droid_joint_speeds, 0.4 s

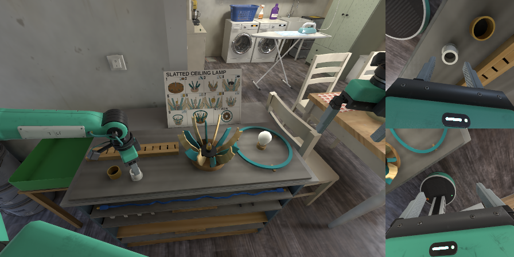R joints 122 56 -101 112 -68 98 -124, 498 -278 338, 0 0 -100, 0 -100 0, 110. L joints 104 71 -119 129 -96 75 16, 423 329 88, -1 -1 -100, 67 74 -1, 60. Torso joints 666. Base. Head 14 42. Camera 135 22 604, 72 18 -67, 24 -97 0

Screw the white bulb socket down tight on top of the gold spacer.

[0.00, 0.00, 0.00, 0.00, 0.00, 0.00, 0.00, 0.00, -0.01, 0.02, -0.01, 0.01, -0.02, 0.00, 0.02, 0.46, 0.000, 0.000, 0.000, 0.000, 0.00, 0.00]
